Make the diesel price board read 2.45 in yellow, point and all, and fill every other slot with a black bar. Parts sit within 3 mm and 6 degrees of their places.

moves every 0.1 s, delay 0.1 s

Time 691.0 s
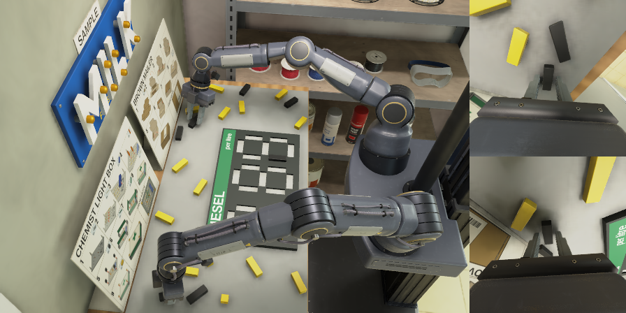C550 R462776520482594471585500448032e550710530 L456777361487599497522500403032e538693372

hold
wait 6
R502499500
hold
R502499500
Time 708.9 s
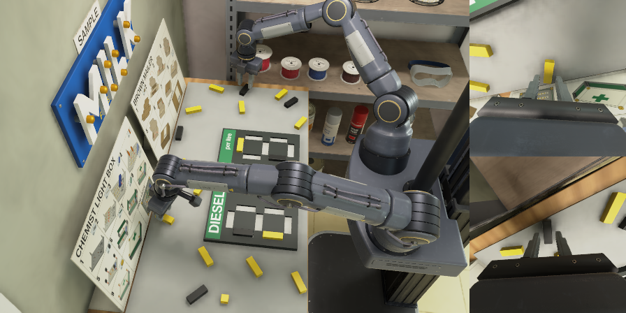C550 R509772563500600500588500453032e579682546 L446771421482598509454500411032e532701396

R500504499500502500500 L502505499
R500509499501503500500 L502510499
R500510498 L502511499500501500500
R500509498 L502509499
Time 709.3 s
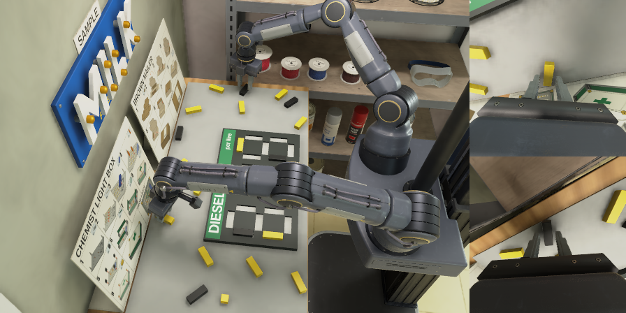C550 R508775563500600501587500451032e578683546 L446775421482598509454500411032e532702396

R501506499 L502506500
L502504500
R501500500500500500500
L501500499
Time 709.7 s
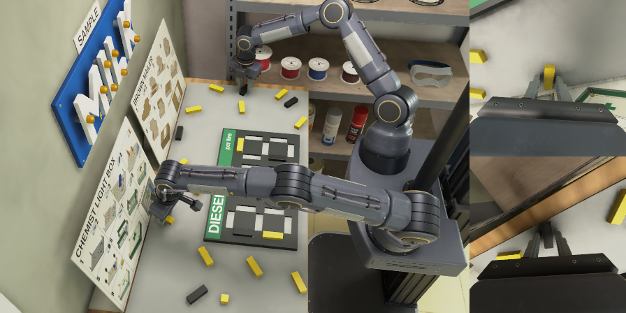C550 R508777563500600501587500451032e577684546 L446777421482598509454500411032e532702396

hold
R501499499500500500478 L501499499500500500478
hold
hold
hold
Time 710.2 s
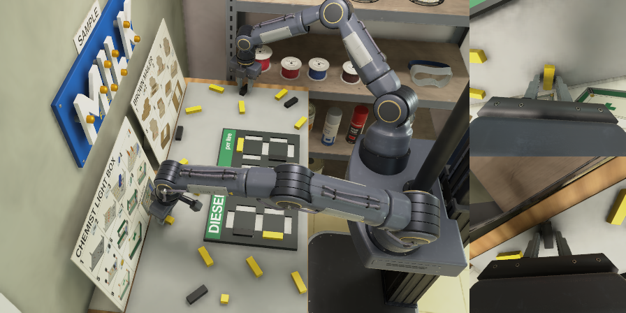C550 R508777563500600500587500451032e577684546 L446777421482598509454500411024e532702396

hold
hold
hold
hold
R501492499500501500500 L502491499500502501500
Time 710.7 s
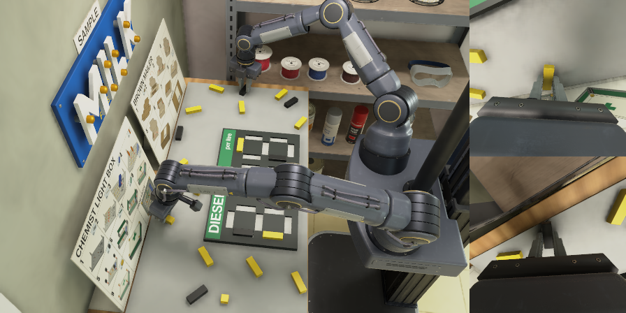C550 R508777563500600500587500451019e577684546 L446777421482598509453500412019e532703396

R501485498500503500500 L504482500500505501500
R502476492500509500500 L513473505501511500500
R503474484500515500500e506486492 L524472510500516499500
R504477471500519500500e506483488 L537478515500519500500
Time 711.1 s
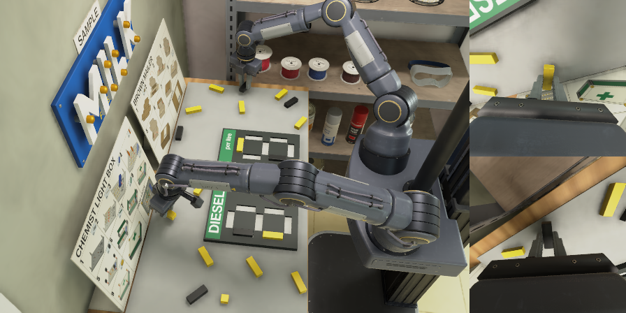C550 R509768559500600500579500438019e579679544 L452767424483598512439500421019e535694394

R505484460500520500500e504482485 L548487521500520500500
R505491453500520500500 L554495524500520500500
R505496454500520500500 L554498524500520499500
R505499452500521500500 L555500525500520499500
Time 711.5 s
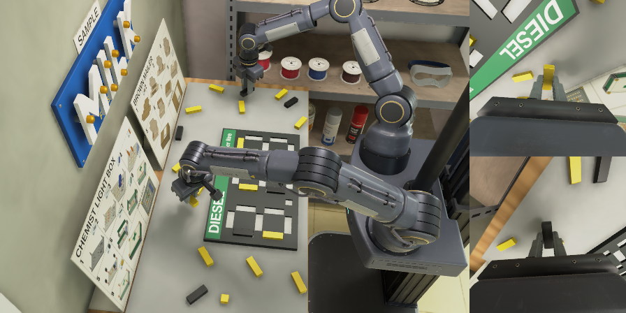C550 R511765540500600501558500418019e581672537 L474765434487598517419500442019e545678390

R506499453500520500500 L554500523500520499500e516481492
R506499453500520500500 L555500524500520500500e515484493
R505499453499520500500 L554499524500520500500e515485496
R505500453499520500500 L555499525500520500500
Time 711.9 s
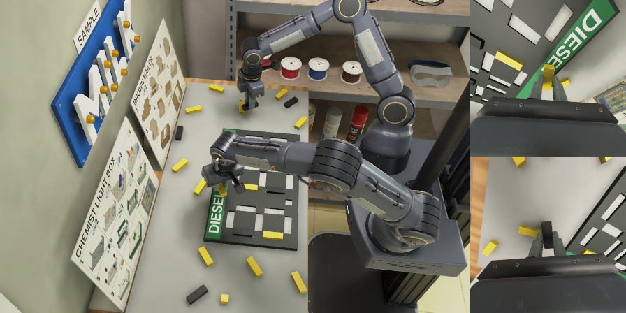C550 R513765523500600500535500406019e580667530 L493765443492598519407499464019e552670388

R505500454500520500500 L553500523500519499500
R505502455500520500500 L552502523500520499500
R505505460500520500500 L546504521500520500500
R504510469500520500500 L538509517500520500500
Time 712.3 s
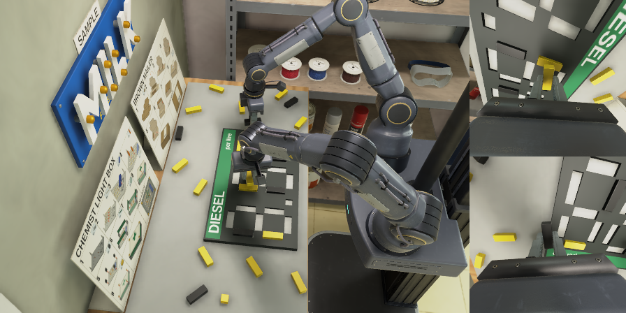C550 R514766505500600500508500400019e578665522 L514766453498598520400499492019e556666389

R503514478500519500500 L528513512500518500500
R502513489500512500500 L514514506500512499500
R501510496500505500500 L506512502500506499500
L501506500500502500500
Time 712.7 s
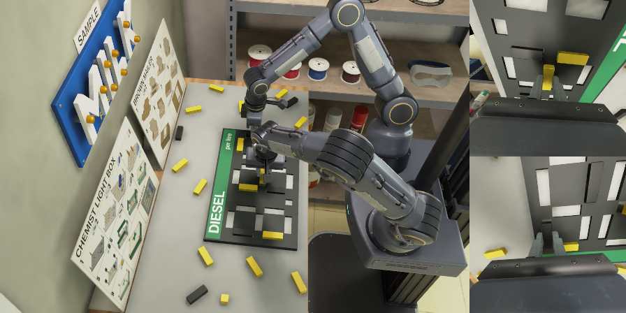C550 R515772500501600501489501401019e575666518 L521771456502598520401500510019e554668390

hold
hold
R501499500
hold
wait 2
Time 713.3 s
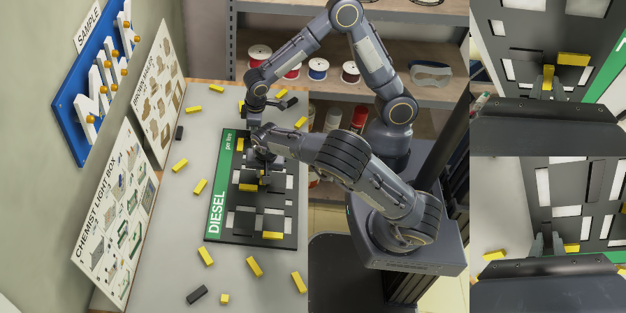C550 R515772500501600500489501401019e574666518 L521772456502598520401500511019e554668390

L500500500
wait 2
L501499499
hold
R501500500500501501500
R501502500 L502500499
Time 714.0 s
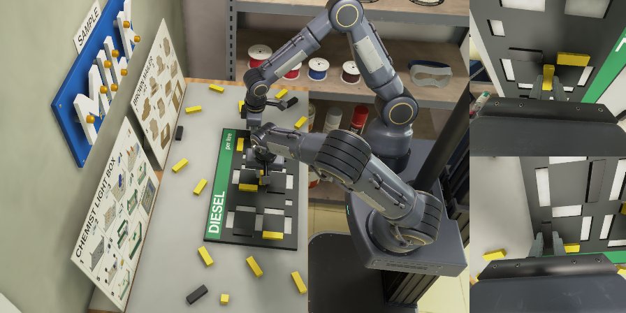C550 R515772500500600500489500401019e574666518 L521772456502598520401500511019e554668391

R501503500 L502502499
R502504500 L501503499
R501504500 L501505500
R501505499 L501506500
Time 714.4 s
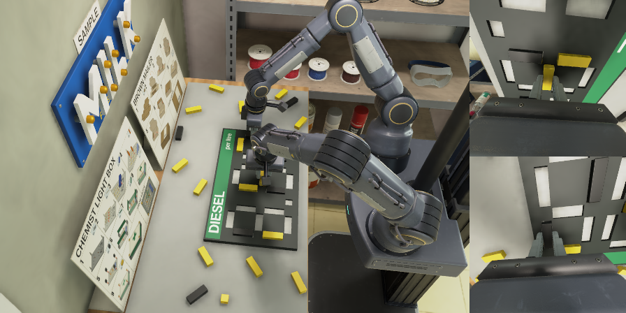C550 R515774500500600500488500401019e574666518 L521773456502598520401500511019e553669391

R501507499 L501507500
R501509499 L501509499
R501509500 L501509499
hold
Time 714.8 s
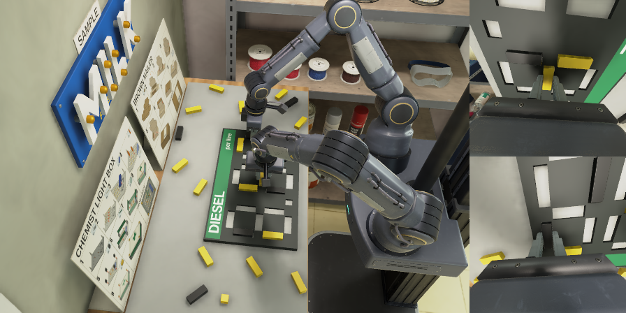C550 R515775500500600501488501401019e573667518 L521775456502598520401499511019e552669391

hold
R501504499500500500510 L501504499500500500510
R501501499500500500509 L501501499500500500509
R501500499 L501500499
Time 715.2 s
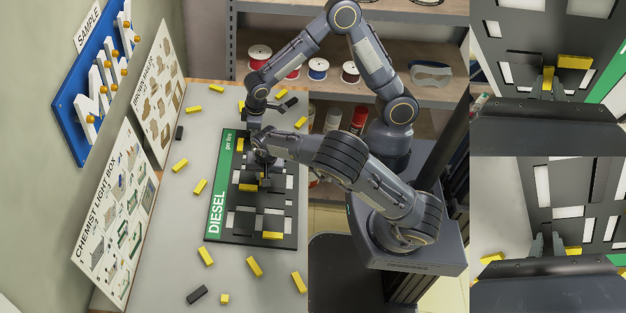C550 R515775500500600501488501401023e573667518 L521775456502598520401500511029e553669391

R501499499
hold
R501496499 L501497500
R501490500500501501500 L501490500501499501500
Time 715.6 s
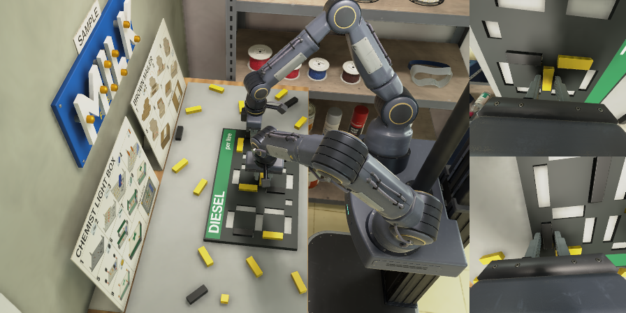C550 R515775500500600501488501401028e573667518 L521775456502598520401500511028e553669391

R499483503500502501504 L498483500501496500540
R494479513500503501500 L487479503502490500540
R487479526500505502500 L473480506503485500540
R481486540501506503500 L459487509504482500538
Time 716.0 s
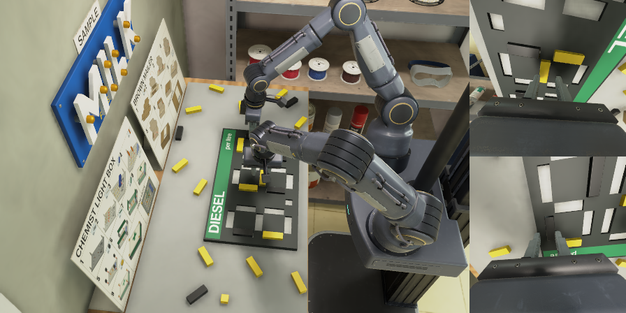C550 R511767507497600501483500402032e577665520 L514767458498597524400499495053e555667390

R477493548501507503500 L451494511504482500500
R474498552501507502500 L447498511504482501500
R474499552501506502500 L447499512504482501500
R475499553501506503500 L447499512504482502500
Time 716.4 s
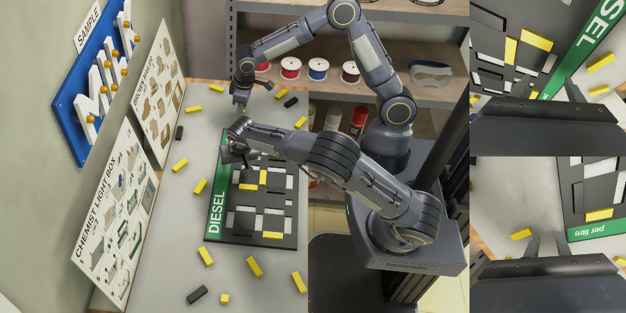C550 R502766525495600502475501403032e574669525 L494766462492596527404500473070e548674395

R474499553501506503500 L446499512504482502500
R475499551501506503500 L448499512504482502500
R474500551501506503500 L446499511504481502500
R476501548501506503500 L449500511504482503500
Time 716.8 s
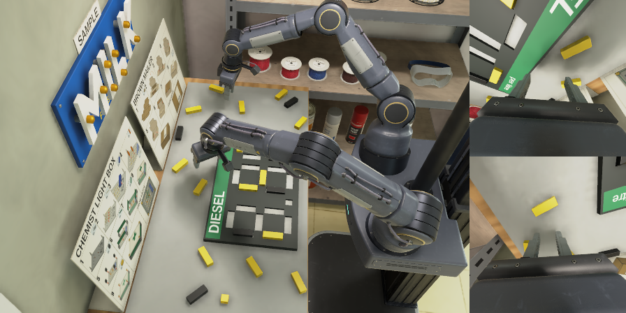C550 R489766550491600503465500406032e568679531 L469766467482594529416500445070e541685404

R478503545501506503500 L453502509504482503500
R482506537501507503500 L462506508503482503500
R486510527502506503500 L471509506503482504500
R493512514502504502500 L485510503502487503500
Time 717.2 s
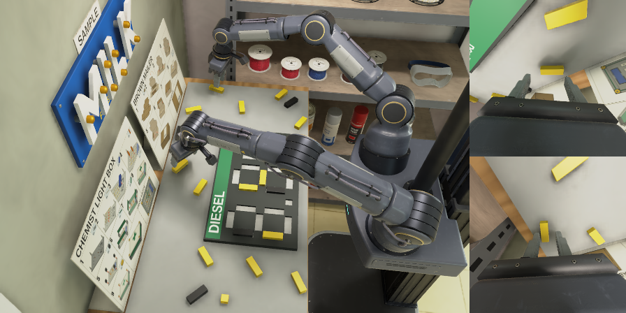C550 R482769564488599506457500410032e561691535 L454769471471592527432500426070e537697414

R498510505 L495509499502493502500
R501505500500501501500 L500505499
hold
L501500499
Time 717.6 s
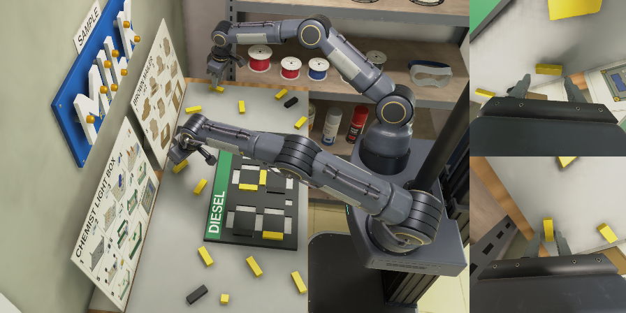C550 R481772565487599506456500410032e561693535 L453771471469591527435500424070e537698415

hold
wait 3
R501499498 L502499498
hold
hold
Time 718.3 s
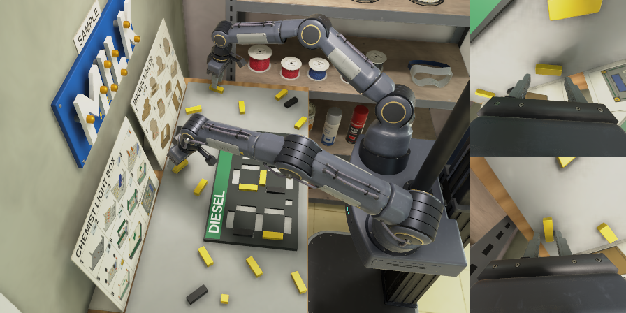C550 R481772565487599506456500410032e561693535 L453771471469591527435500424070e537698414

R501498499 L501499499
hold
R501501498501500500500 L501502499
R500506498 L501506499499499500500
R500509498 L500510499
R500510499 L501510500
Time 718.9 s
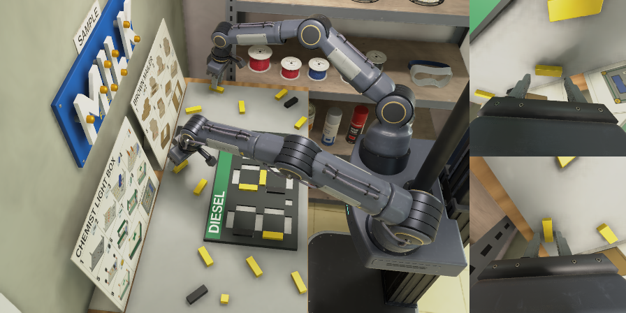C550 R481773564487599507456500410032e560694535 L453773471469591526435500424070e536699415

R501507499 L501507499
R501504499 L501504498
R501501499 L501502498
hold
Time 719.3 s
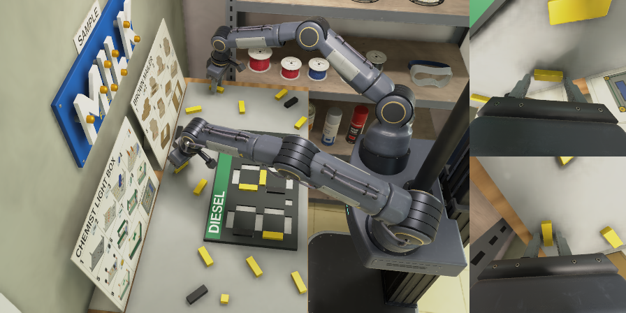C550 R481777564487599507456500410032e559695535 L453776471469591526435499424070e536701415

hold
R502499498500500500478 L501499499500500500477
hold
R501499499
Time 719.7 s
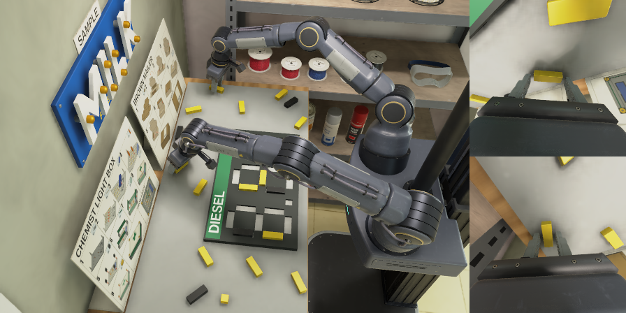C550 R481777564487599506456500410020e559695535 L453776471469592526435499424057e536701416

L502499499
hold
hold
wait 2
R501491498500499500500 L501492499500501500500
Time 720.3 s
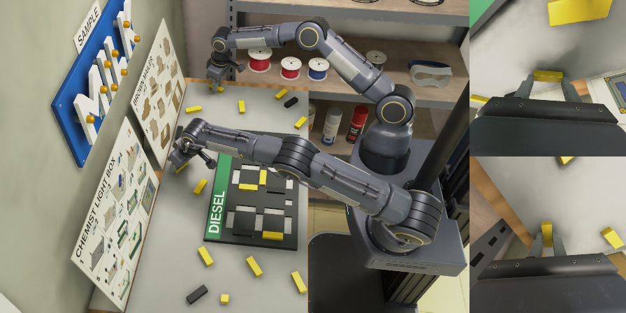C550 R481777564487599506456500410019e559695535 L453776471469592526435499424057e536701415

R502482497 L503483499500503500500
R508473491500497500500e510484500 L510475498501507500500
R515472482500496500500 L520472497501512500500
R524477471500495500500 L533478496500514500500
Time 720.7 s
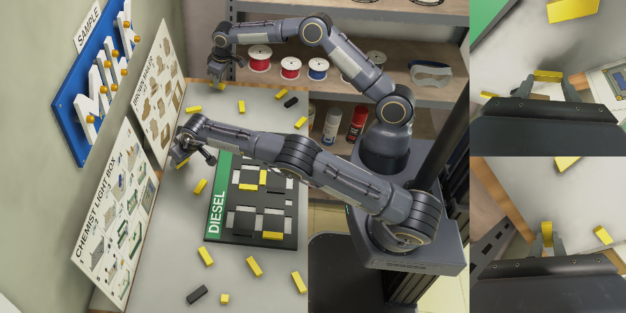C550 R484768561487599506460500409019e564688535 L457768470472591529428500430057e538694412

R530486462500495500500 L544486496500514500500
R534494458500495500500 L550493496500514500500
R535498458500495500500 L550497495500515500500
R536499457500495499500 L551500496500515499500
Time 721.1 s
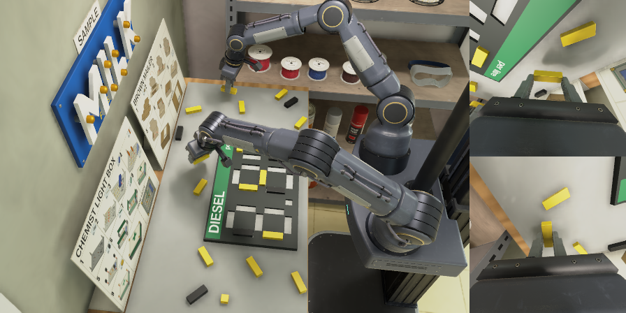C550 R497765545486599505466501406019e575672531 L476764469477591534415499447057e544680402

R536499456500495499500 L552500496500515499500
R536499456500495500500 L552499496500515500500
R535499458500495500500 L551499495500515500500
R535499458499495500500 L551499496500515500500
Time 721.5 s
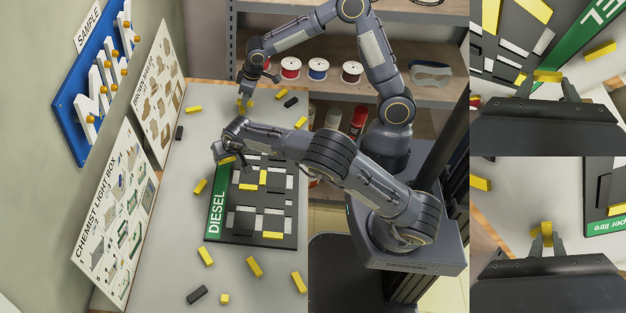C550 R513765526486599505474501403019e585662526 L500764468486591538405499468057e550672394

R535499457499495499500 L551499496500515499500
R535499458500495499500 L551500497500514499500
R534500458500495500500 L550501496500514500500
R533502460500495500500 L548502496500515500500
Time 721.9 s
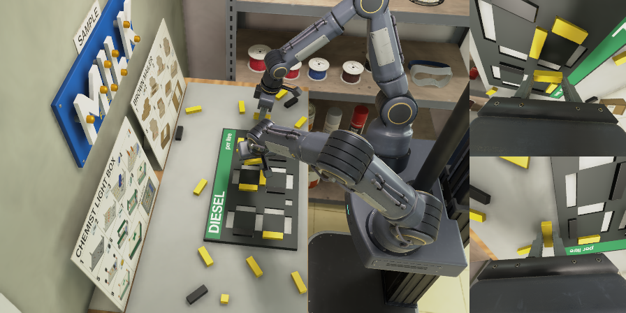C550 R526765510486599504480501402019e593656521 L518765467493591540401499486057e556666388

R531505463500495500500 L544505497499515500500
R524509471500495500500 L534510498499515500500
R517513479499495499500 L525514498500514500500
R509514489499497499500 L513513498500509499500
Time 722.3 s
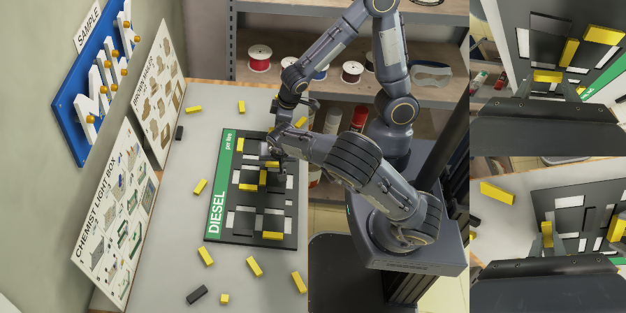C550 R536768498486599502487501401019e595654518 L532768466502592540400499507057e556666386

R504512496 L505511499
L501505500
R501501500
hold
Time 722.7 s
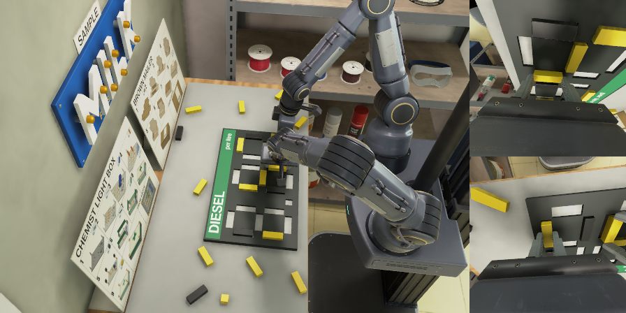C550 R537772497486599502488500401019e593655518 L534771466504592540401499511057e554668386

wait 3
R501500501 L500500500
hold
R501500501
L501499500
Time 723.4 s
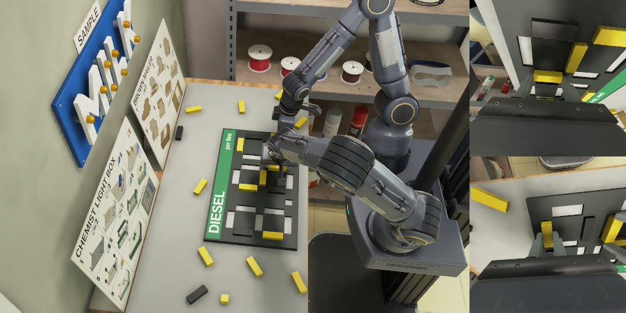C550 R537772498486599502488500401019e592655518 L533771466504592540401500511057e554668387

hold
hold
R500500499500499500500 L501500500
R500502499 L501502501
R500503499 L501503501
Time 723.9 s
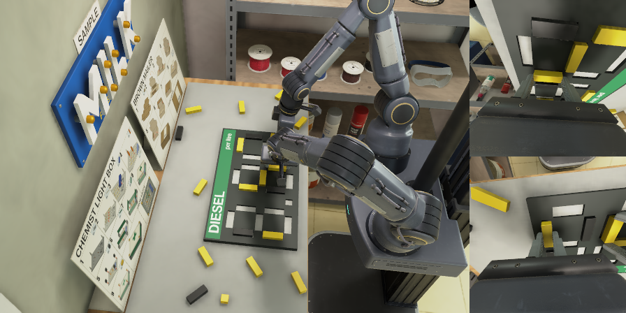C550 R536772497487599502489500401019e592656518 L533772466504592540401499511057e554668387

R501504500 L501504500
R501505499 L501505499
R501506499 L501506499
R501508500 L501508500
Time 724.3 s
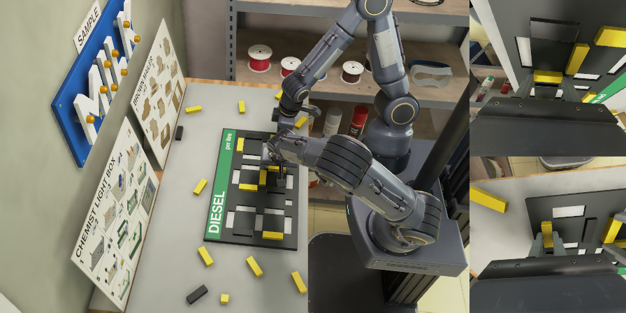C550 R536774497486599502489500401019e590656518 L533773466503592540401499510057e553669388

R501509500 L501510500500501500500
R500508500
R500507500500500500500
hold
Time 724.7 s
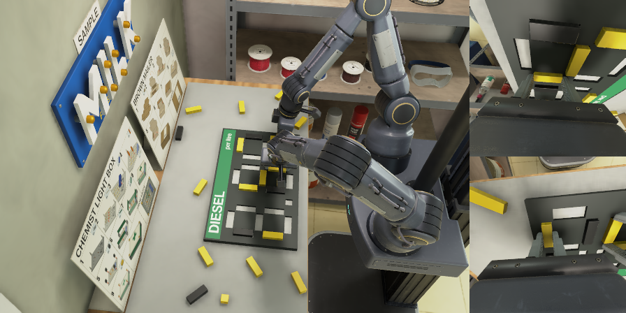C550 R537775497486599502489500401019e589656517 L533774466504591540401499511057e552669388

hold
R501504500500500500510 L501504500500500500510
R501501500500500500509 L501501500500500500509
R501500500 L501500500
hold
R501499500 L501499500
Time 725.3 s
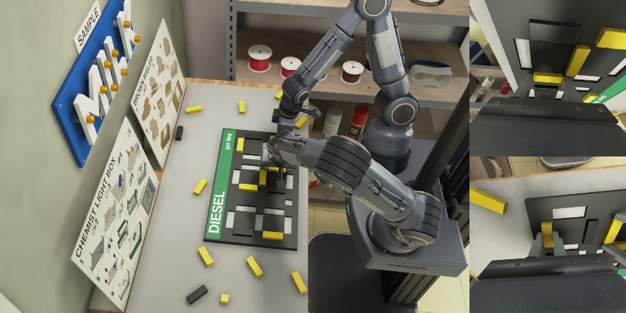C550 R537775497486599502489500401019e590656517 L533774466504591540401499511067e553669388

R501498500 L501497499
R501493499 L501490499
R501487501500498500504 L499484499499501501466
R503481508500493499500 L488481496496504501500
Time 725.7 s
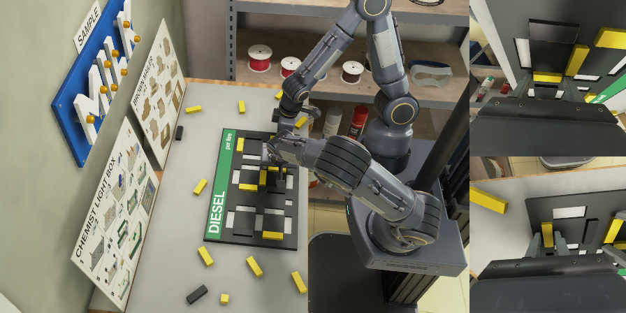C550 R536773497486599502489500401028e592655518 L533772466504591540401499511059e554668387

R507480517500487498500 L475482493493506501500
R510484527500484497500 L462487489492506501500
R512491535500483497500 L455493487492506501500
R513496539500484497500 L452498486492507501500
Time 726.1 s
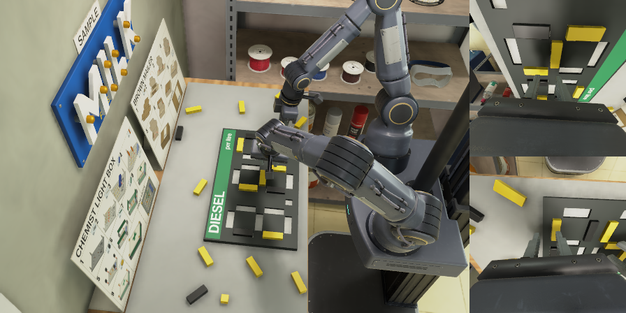C550 R540766508489599499510500401032e601654523 L519766462505595530402499520032e552670387

R514498541501484497500 L450500485492507502500
R514499541501483497500 L451500485493507503500
R514500540501483497500 L452499485493506503500
R514500540501483498500 L451499485492506503500
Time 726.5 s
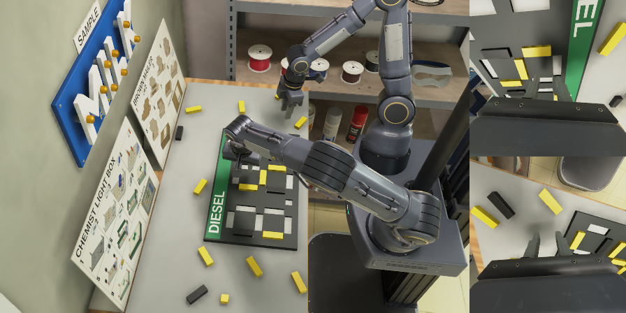C550 R545766525494600498533500406032e607655527 L498766456505598519404499529032e544679391

R514500539502483498500 L451500486492507503500
R513502538502483498500 L453502487492507503500
R512505535502483497500 L456504487493507503500
R510510527502484497500 L466508490493506504500
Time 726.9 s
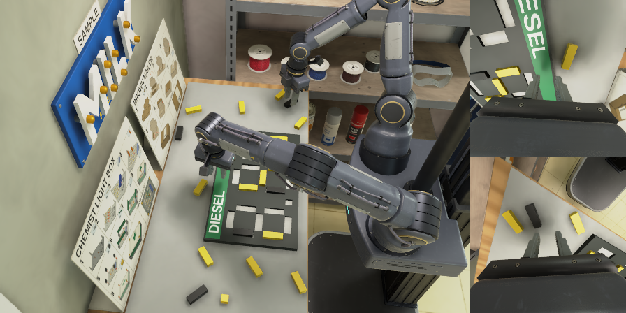C550 R549766539497600498552500415032e609656530 L481766451504600509407500538032e538690400

R507512518502485498500 L476512492493506504500
R504511509501490499500 L488513496495504503500
R502509503501495499500 L496510498498502502500
L499505498
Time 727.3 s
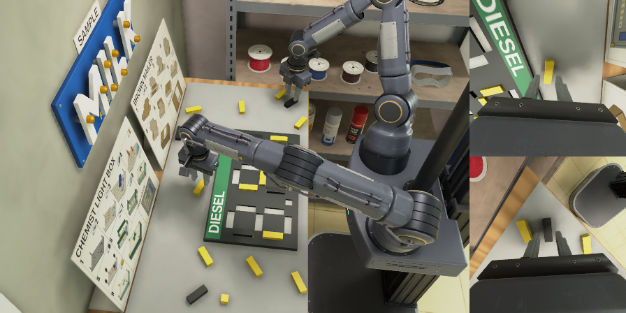C550 R551771546500600499566500425032e606658533 L472771449501600500410500544032e535696405

R501501498
hold
hold
hold
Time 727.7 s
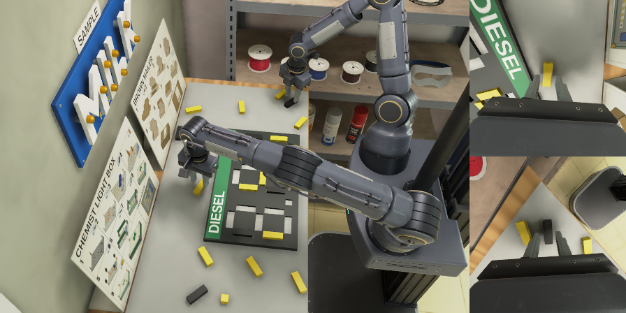C550 R552772546500600500567500426032e606658533 L472772449500600500410500545032e535697405

hold
R500504498500501501500 L502505498500501500500
R500509498500502501500 L502509498
R500510498500502500500 L501511498
R500508499 L501509499
R501506500 L501506499
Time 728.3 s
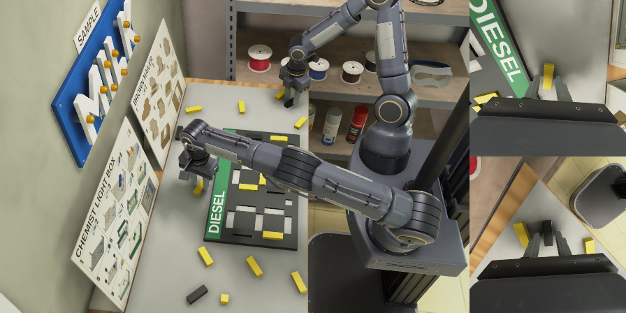C550 R551775546500600500565500424032e603659534 L472776448500600500411500545032e535698405

L501504499
R501501499
hold
R501499499
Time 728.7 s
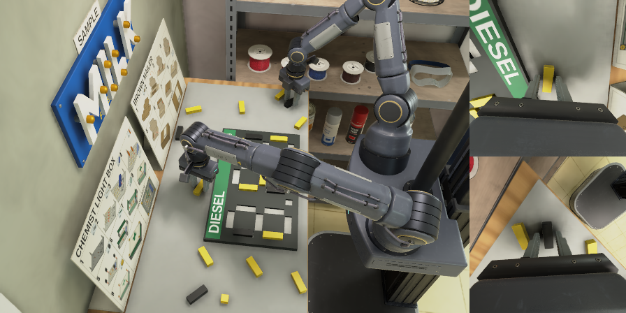C550 R551777546500600500565500424032e602660535 L472777448500600500411500545032e534699405

R501499499500500500478 L501499499500500500478
hold
hold
hold
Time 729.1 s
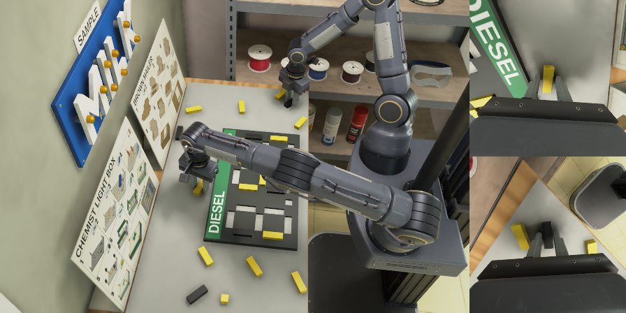C550 R551777546500600500565500424019e602660535 L472777448500600500411500545026e534699405

hold
hold
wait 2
R501490499500499500500 L501495499
R501481497500498500500 L501490499
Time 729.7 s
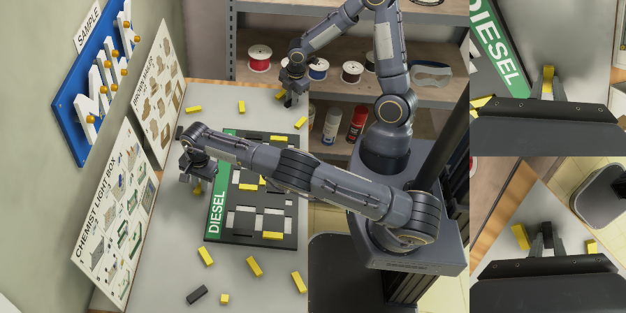C550 R551777546500600500565500424019e603659534 L472777448500600500411500545019e534698405

R499473488500494501500 L502484498500499500500
R498473475500491500500 L504481496500497500500
R497479459500489500500 L507480491500495500500
R496488448500489500500 L511482486500494500500
